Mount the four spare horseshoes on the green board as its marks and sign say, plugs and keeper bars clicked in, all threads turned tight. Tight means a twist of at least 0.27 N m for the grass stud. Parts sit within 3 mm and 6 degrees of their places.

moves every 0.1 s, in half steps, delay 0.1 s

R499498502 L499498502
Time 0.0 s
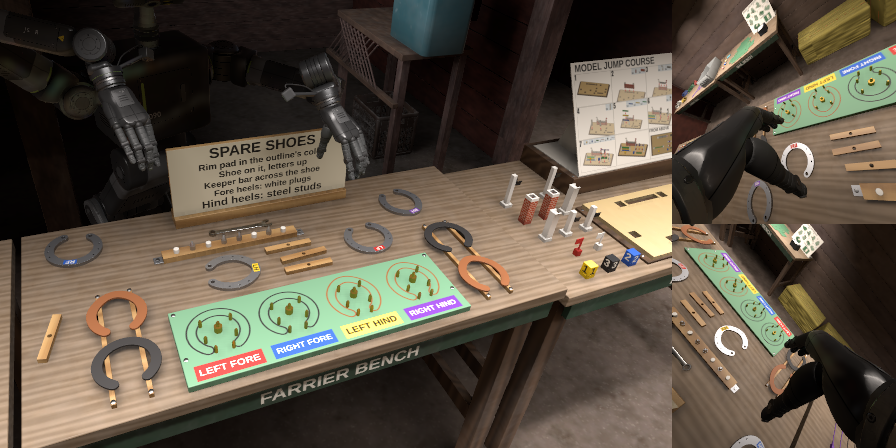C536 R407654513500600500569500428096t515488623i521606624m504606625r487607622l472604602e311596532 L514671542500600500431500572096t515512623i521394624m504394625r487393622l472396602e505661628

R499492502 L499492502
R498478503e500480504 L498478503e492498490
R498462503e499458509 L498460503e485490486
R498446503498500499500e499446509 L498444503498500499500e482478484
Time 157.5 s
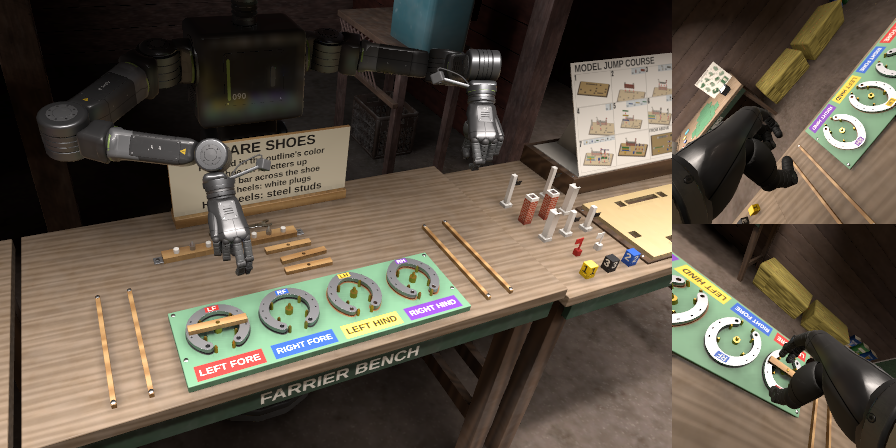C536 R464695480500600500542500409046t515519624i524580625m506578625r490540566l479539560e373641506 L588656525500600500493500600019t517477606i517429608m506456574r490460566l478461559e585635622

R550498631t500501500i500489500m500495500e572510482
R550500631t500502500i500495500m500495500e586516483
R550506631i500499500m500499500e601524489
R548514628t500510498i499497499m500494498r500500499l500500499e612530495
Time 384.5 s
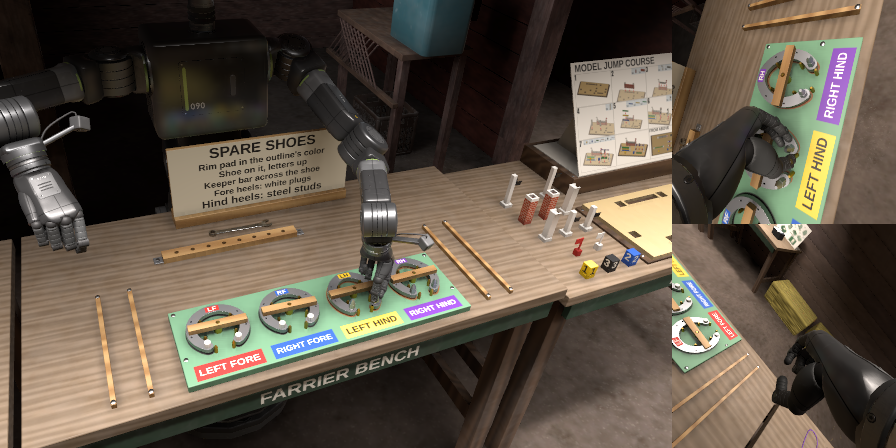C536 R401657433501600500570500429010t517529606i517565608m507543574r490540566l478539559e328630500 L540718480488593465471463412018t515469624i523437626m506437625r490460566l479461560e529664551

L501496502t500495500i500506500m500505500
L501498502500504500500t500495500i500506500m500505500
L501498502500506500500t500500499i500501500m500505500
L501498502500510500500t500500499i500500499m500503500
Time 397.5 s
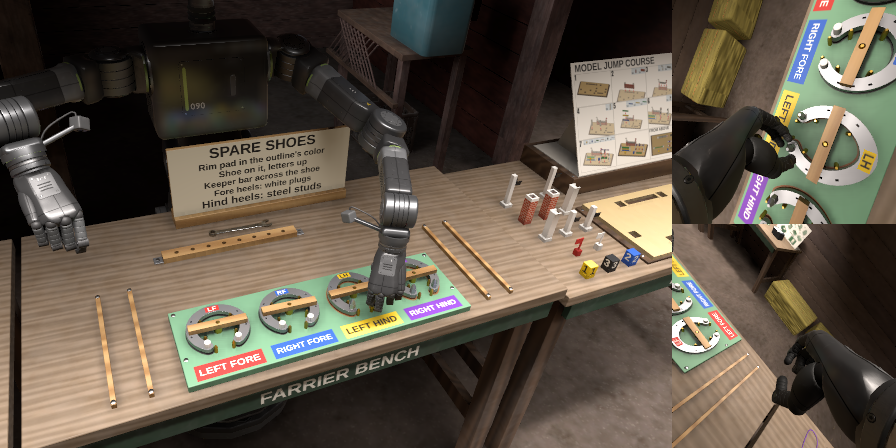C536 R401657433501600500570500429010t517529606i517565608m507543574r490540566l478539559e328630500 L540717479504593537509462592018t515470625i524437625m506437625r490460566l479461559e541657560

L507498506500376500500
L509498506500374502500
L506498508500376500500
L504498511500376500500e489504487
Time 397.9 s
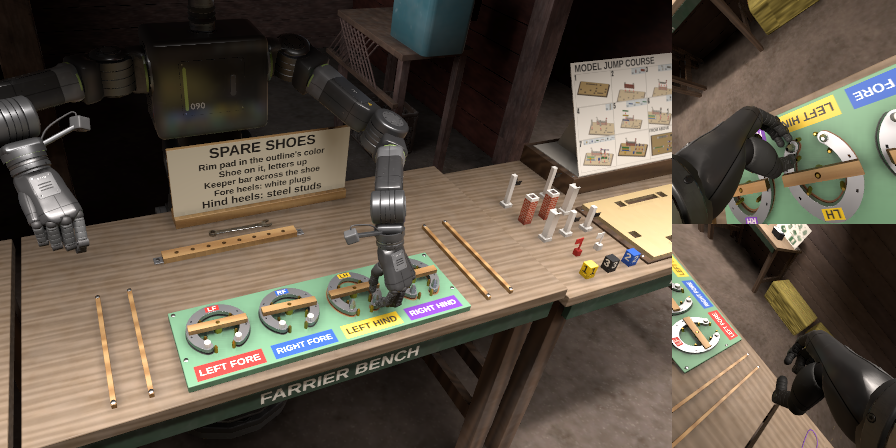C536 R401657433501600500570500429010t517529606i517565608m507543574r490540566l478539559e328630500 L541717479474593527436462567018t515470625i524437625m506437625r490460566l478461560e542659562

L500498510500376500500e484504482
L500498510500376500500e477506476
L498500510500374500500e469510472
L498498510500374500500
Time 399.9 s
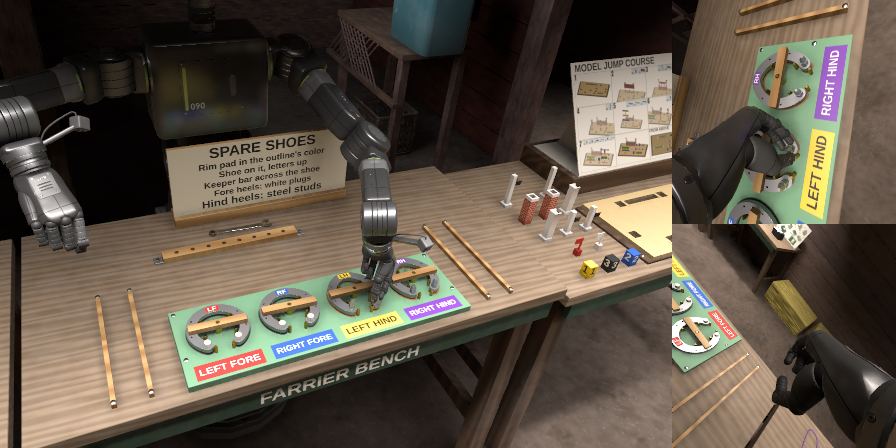C536 R401657433501600500570500429010t517529606i517565608m507543574r490540566l478539559e328630500 L540718480484592465462462416008t515466625i524442626m507443625r490460566l478461560e531663553

L507498497500598500500r500500497
L507498497500618500500m500504498r500500497l501500497
L507498497498622500500t500489496r500500497
L505498497498622500500t500488496i498506498r500500497l501499498e531488526
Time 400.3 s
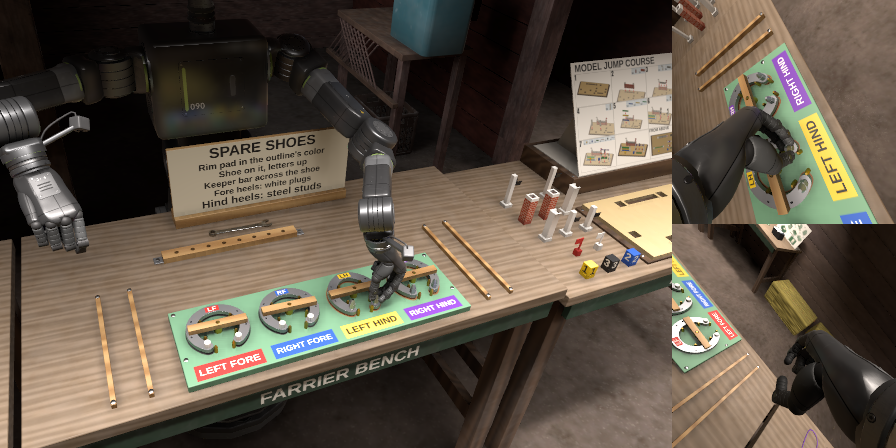C536 R401657433501600500570500429010t517529606i517565608m507543574r490540566l478539559e328631500 L540718480466592483418462458005t516464624i524444626m506444625r490460562l479461556e535662556

L503498495499622498500t500487496m500505498r500500497l500500498
L501498494499624498500t500486495i498507497l500500498
L499498494500622500500t500485495i498508497m500506497r500499497l500500498
L497498495500622500500l500499498e514488511
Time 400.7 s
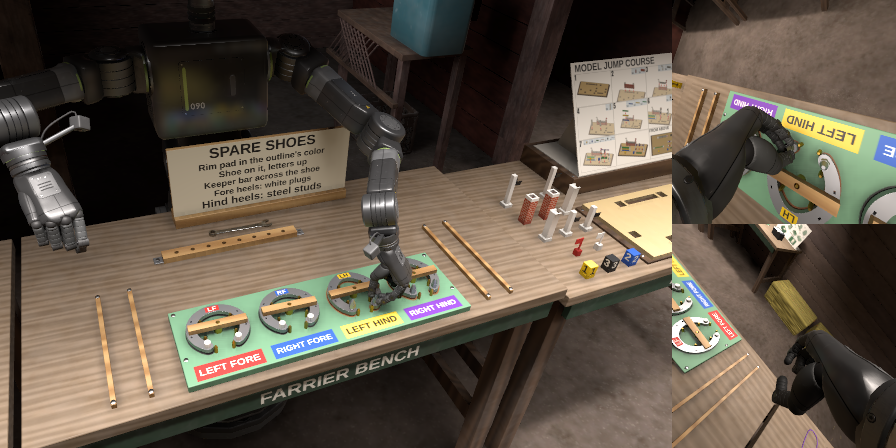C536 R401657433501600500570500429010t517529606i517565608m507543574r490540566l478539559e328630500 L540718479465593513414463534005t516464624i524444625m506444625r490460559l479461553e540660561

L497498495498622500500
L495498497498622500500r499499499l500499499
L494498499500624500500
L494498501500624500500
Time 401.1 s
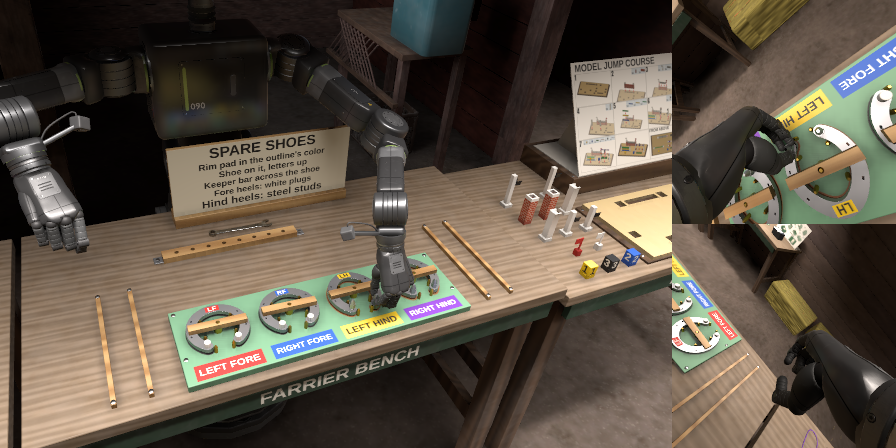C536 R401657433501600500570500429010t517529606i517565608m507543574r490540566l478539559e328631500 L540718479487593535468463587005t516464624i524444625m506444625r490459557l479460552e542658562

L493498503500624500500r500499499l500499499
L493498504498622500500
L492498506498622500500e482490471
L494498507500622500500e475486465
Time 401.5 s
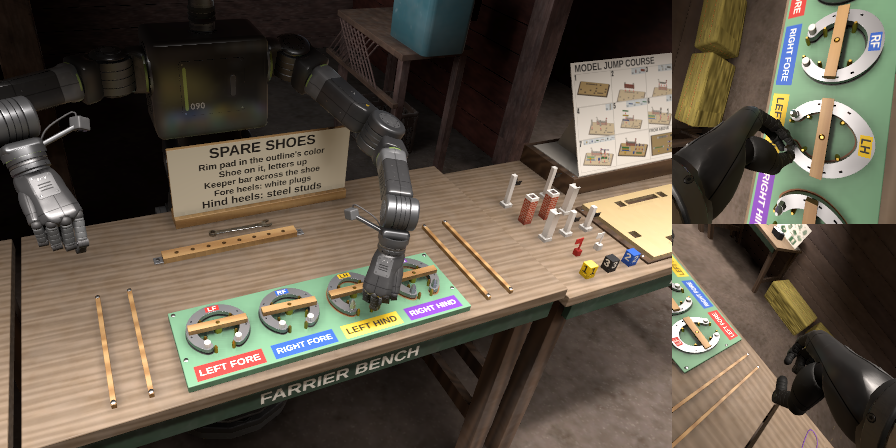C536 R401657433501600500570500429010t517529606i517565608m507543574r490540566l478539559e328631500 L540718479518593532544463582005t516464624i524443625m506444625r490458556l478458551e540658559

L496498509500624500500e471486465
L495498511500624500500e471488465
L497498512500622500500
L499498512500624500500
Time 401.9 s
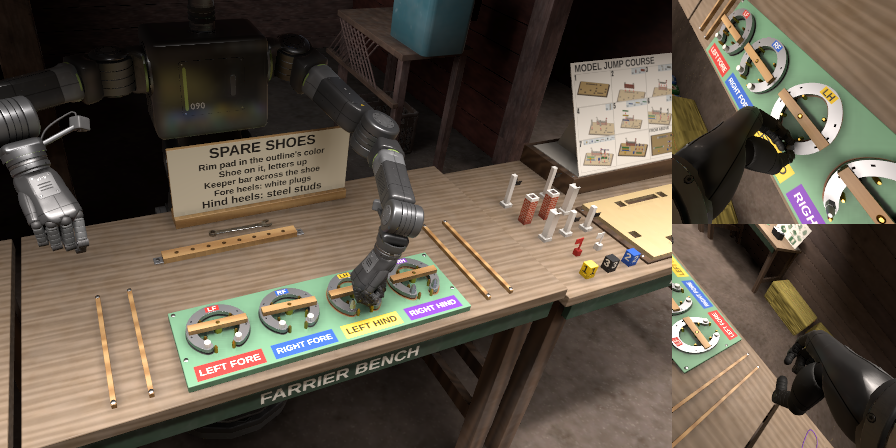C536 R401657433501600500570500428010t517529606i517565608m507543574r490540566l478539559e328630500 L540718479536593508590463521005t516463624i524443625m506444625r490458556l478458551e535655553

L501498513500624500500
L504498511500624498500
L504498509500622498500
L506498510500622498500
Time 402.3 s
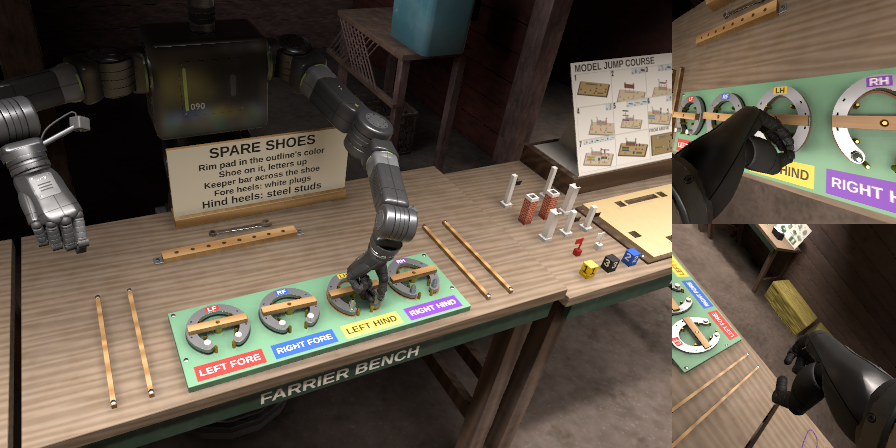C536 R401657433501600500570500429010t517529606i517565608m507543574r490540566l478539559e328631500 L539718480530593477575462446005t516463624i524443625m506444625r490458556l478458551e531654549

L506498508500614500500e504488499
L505498505500576500500
hold
L501498502500506500500
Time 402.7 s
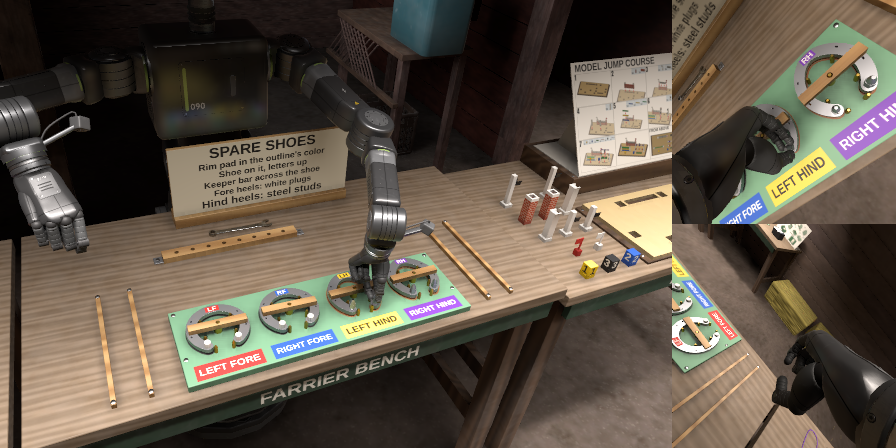C536 R401657433501600500570500429010t517529606i517565608m507543574r490540566l478539559e328631500 L540718480511593464527462412005t516463624i524443625m506444625r490458556l478458551e532652549

hold
hold
L501498502500498500500t500493498i499504499m500503499
L500498502500494500500t500501500i500501500m500501500
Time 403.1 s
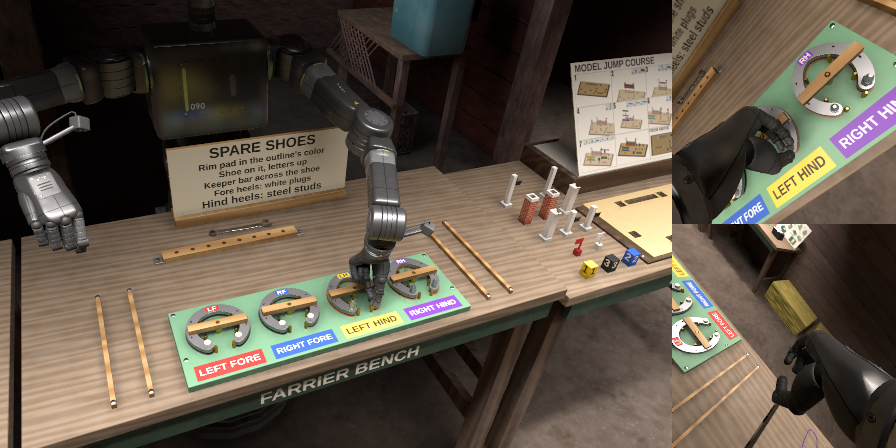C536 R401657433501600500570500429010t517529606i517565608m507543574r490540566l478539559e328631500 L540718480510593464527462411005t516463624i524443626m506444625r490458556l478458551e532652548

L500492502498488500500i500499500m500499500
L500490502498474500500t500502500i500499500m500498500
L498490501500438500500t500502500i500498500m500497500
L494494499500402500500t500503500i500498500m500497500
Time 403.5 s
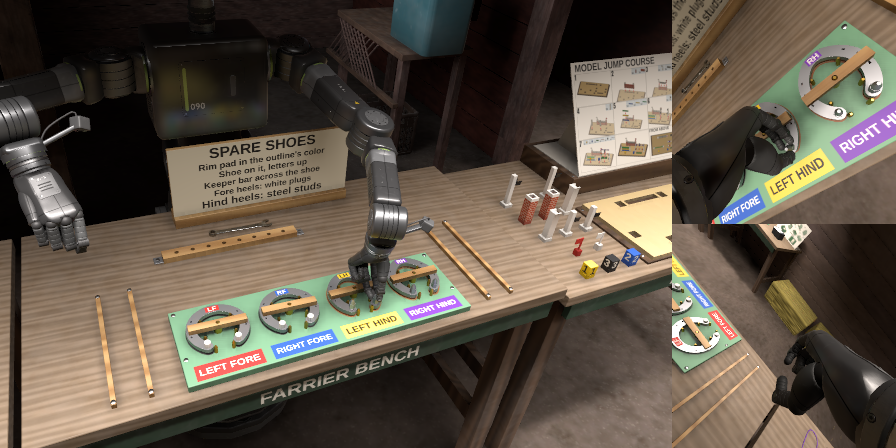C536 R401657433501600500570500429010t517529606i517565608m507543574r490540566l478539559e328631500 L540717480516592465539462416009t516465624i525441626m505442625r490458556l478458551e532652549

L495498497500382500500t499504500i499495499m500495500r500500503l500501503
L497500495500378502500r500501504
L499498496500376502500i500498500m501498500r500503504l501502506e513504513
L501496496500376500500r500501505l500501504
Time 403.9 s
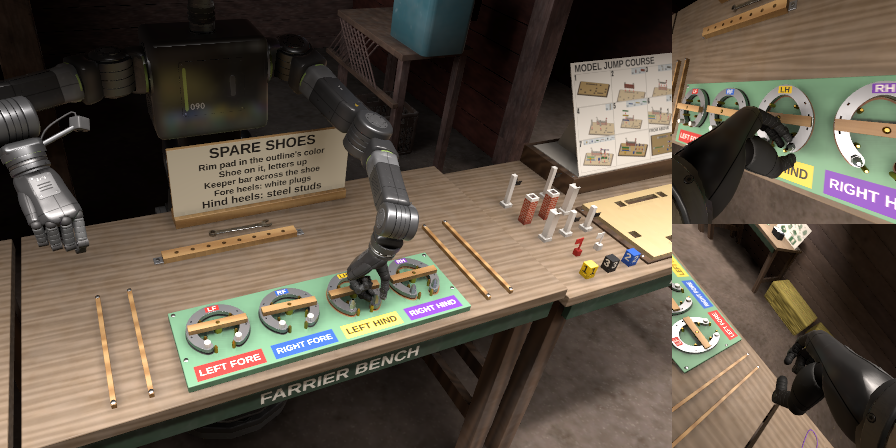C536 R401657433501600500570500429010t517529606i517565608m507543574r490540566l478539559e328631500 L539717479535593487587463469017t516469624i524437625m506437625r490459559l478460554e531654548

L501496496500376500500r500500504l500500503
L503498497500374502500r500499503l500500502
L505500495500374500500r500500502
L507498496500374500500r500500502l501500501e526506531
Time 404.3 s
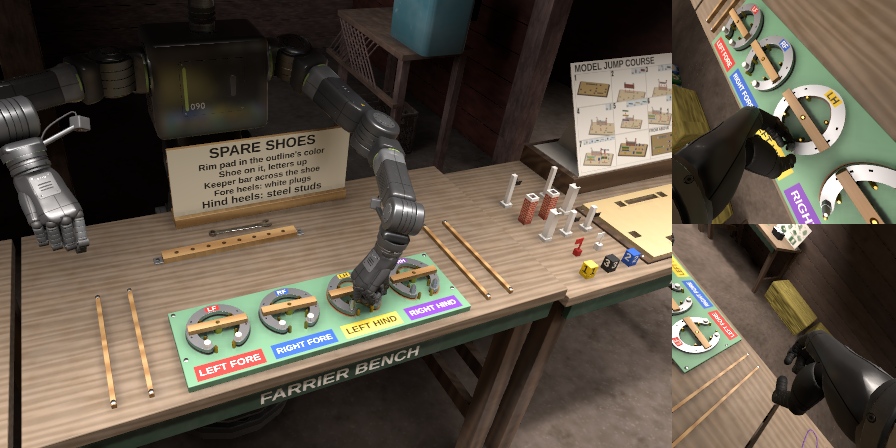C536 R401657433501600500570500429010t517529606i517565608m507543574r490540566l478539559e328631500 L540717479532593518581463546018t515470624i524437626m506437625r490459564l478460558e536655553

L507498497498376500500l501500501
L508498500498376501500r500500501
L508498502500376502500
L509498504500376502500e514500518
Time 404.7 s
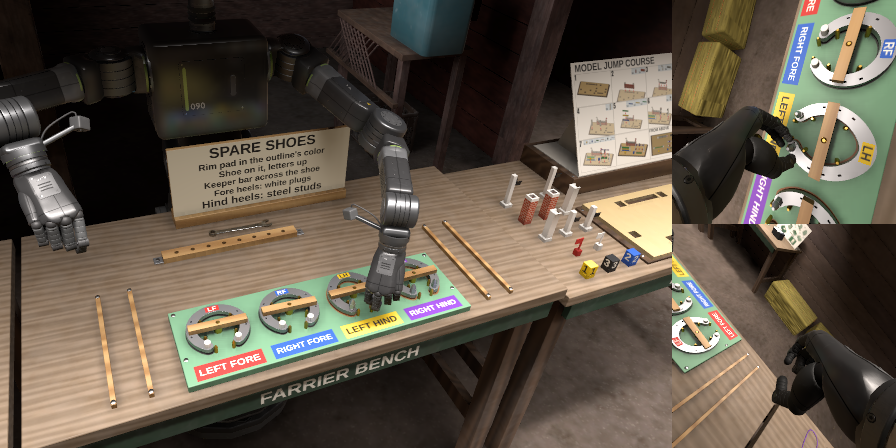C536 R401657433501600500570500429010t517529606i517565608m507543574r490540566l478539559e328630500 L540717479507593536518463591018t515470624i524437626m506437625r490459566l479461559e541657560

L509498506500376500500
L507498506500378500500
L504498507500376500500
L504498507500374502500
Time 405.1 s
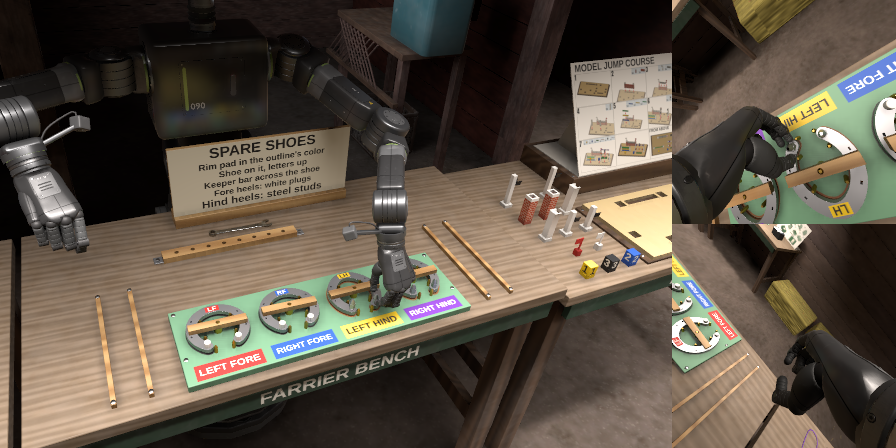C536 R401657433501600500570500428010t517529606i517565608m507543574r490540566l478539559e328630500 L541717479477593529444463574018t515470624i524437626m506437625r490459566l479461559e543658563

L504498509500376502500e487506487
L504498511500376500500e482504479
L500498510500376500500e477508476
L498500510500376500500e471510473
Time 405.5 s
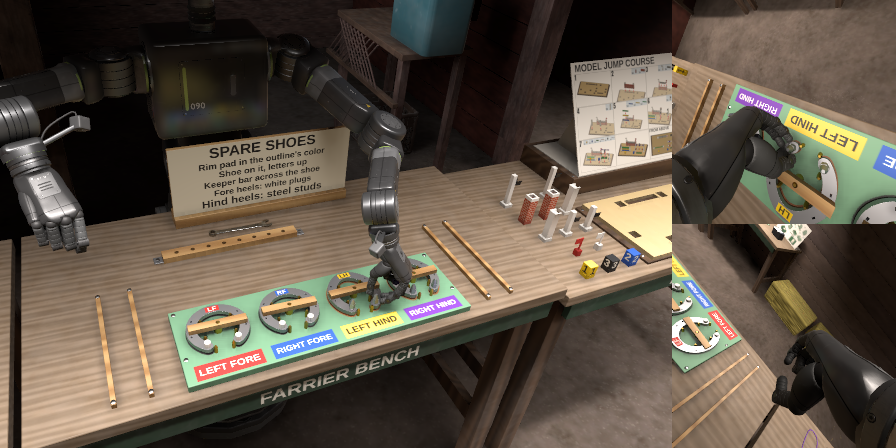C536 R401657433501600500570500429010t517529606i517565608m507543574r490540566l478539559e328630500 L541717480463593501407463506018t515470624i524437626m506437625r490459566l479461559e541659561

L498500510501376502500
L496498509501376502500
L494502509500376500500
L492508506500384500500
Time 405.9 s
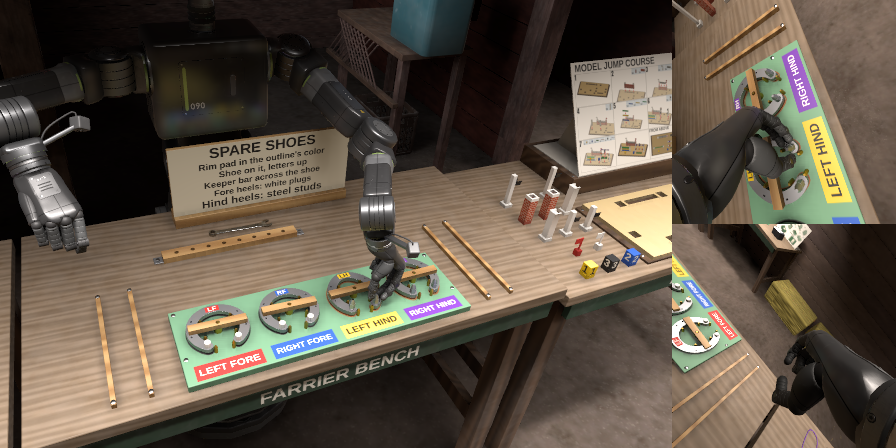C536 R401657433501600500570500429010t517529606i517565608m507543574r490540566l478539559e328630500 L540717480473592472436462434018t515470624i524437626m506437625r490459566l479461559e535662556

L495508505500424500500
L499502504500468500500
L503498505500494500500m500499500
L501498502
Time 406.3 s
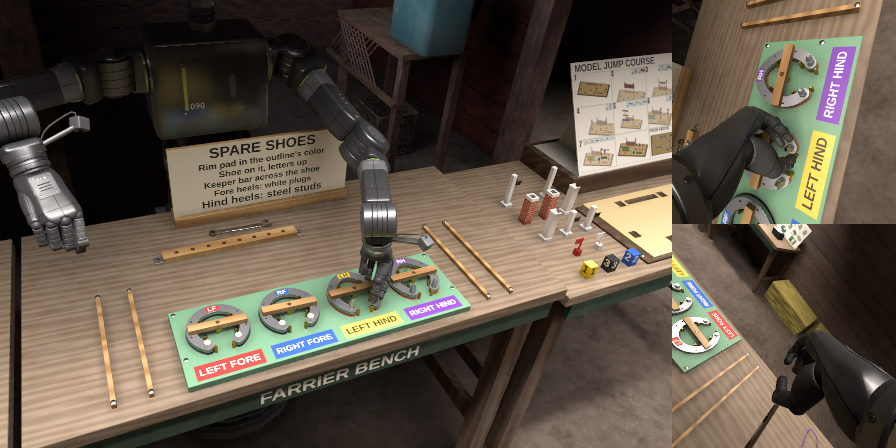C536 R401657433501600500570500429010t517529606i517565608m507543574r490540566l478539559e328630500 L540718480488593464471462412017t515470624i524437626m506437625r490459566l479461559e530664552

L501498502
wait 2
Lt500497500i500504500m500502500
L500498502500502500500t500495500i500506500m500505500
Li499506500
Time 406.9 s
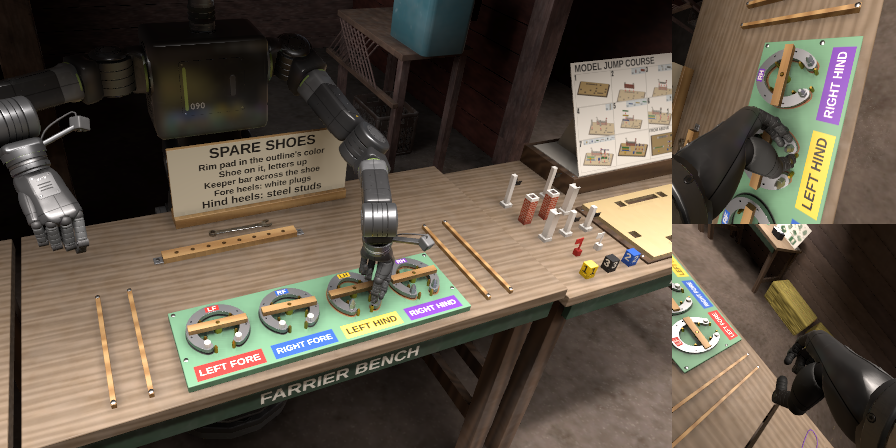C536 R401657433501600500570500429010t517529606i517565608m507543574r490540566l478539559e328630500 L540719480488593464471462412017t515469624i524438626m506437625r490459566l479461559e530663552

L501498502500504500500t499495500i499507500m500505500
L501498502500506500500t499500500i499502499m500505500
L501498502500510500500m500505500
L501498502500518500500t500494498i500505498m500501499
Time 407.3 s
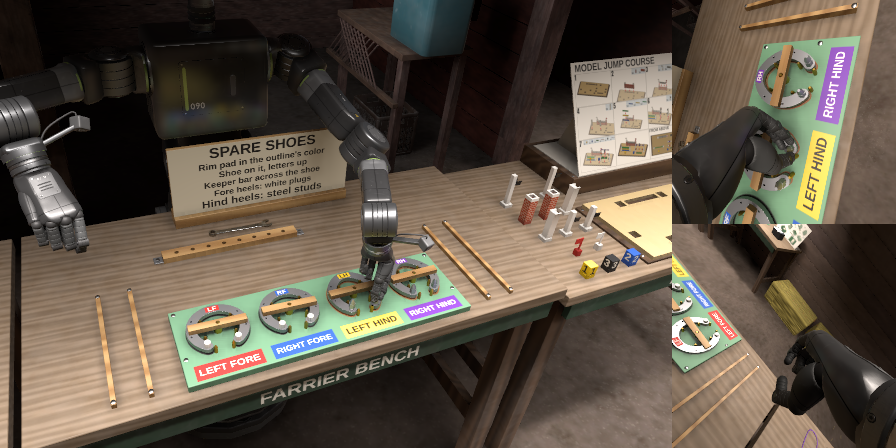C536 R401657433501600500570500429010t517529606i517565608m507543574r490540566l478539559e328630500 L540718480487593465469462413009t515466625i524443627m507443625r490459566l479461559e530663552

L501498502500530500500t501488496i499507498m500502498r500500498l500500499e511492505
L504498501500564500500t501486496i499508499m499503498r500500497l500500497
L506498499500598500500
L507500497500618500500i498508498r500500497l501500498
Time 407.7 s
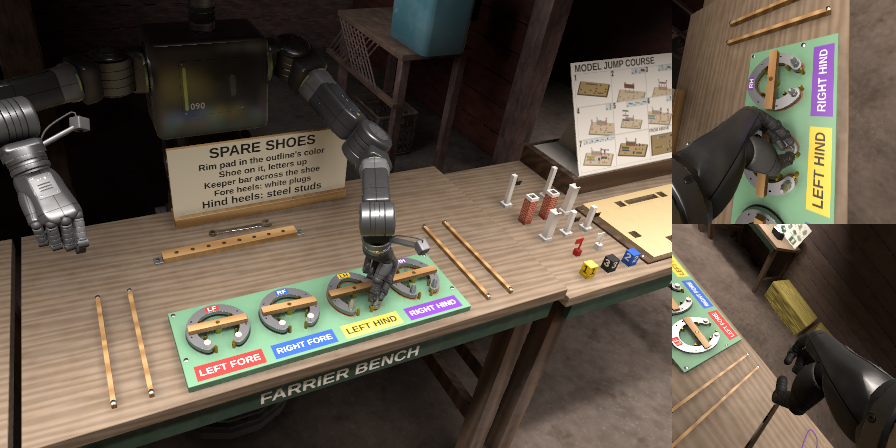C536 R401657433501600500570500428010t517529606i517565608m507543574r490540566l478539559e328630500 L540718480479593469449463423007t515465624i524444626m506443625r490459564l479460558e532662553

L507500497500624500500t501487496i498508497m500503498r500500497l501499498
L503500497500622500500t501485495i498509496m500504498l501499498e531488526
L501500496500622500500t502483494r500500497l500500498
L499500496500622502500l500500498
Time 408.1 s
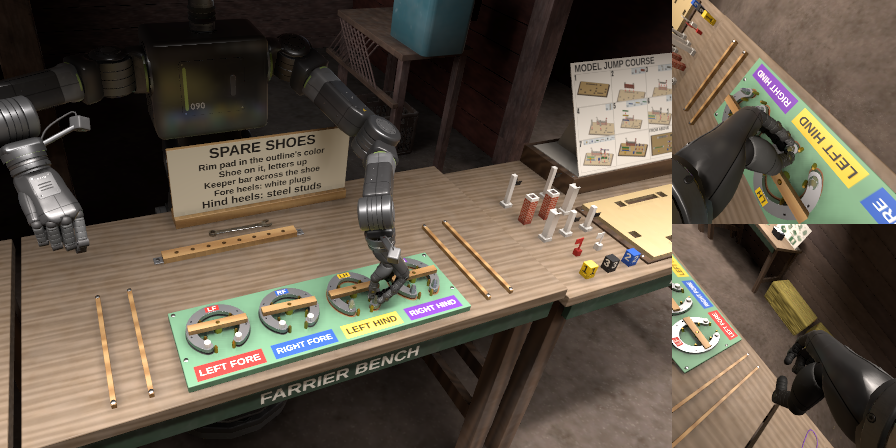C536 R401657433501600500570500429010t517529606i517565608m507543574r490540566l478539559e328631500 L540718480463593494408463486006t515465625i525445626m506445624r490459561l479460555e538661558

L499500496500624502500t501484495i497509497r500499497l500500498
L497500495500622502500l500499498e514488511
L497500497498624500500
L497500497498622500500i497510496r499499499l500499499
